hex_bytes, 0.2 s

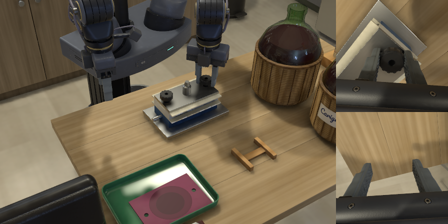R -161 653 865, 1 100 0, 31 0 -95, 61. L 110 735 1009, 1 100 1, 93 -1 -35, 34. Camera 835, 0 65 76, 100 0 0

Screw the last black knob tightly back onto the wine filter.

8008008008008008007237FD8008017F47F9DA3CCB
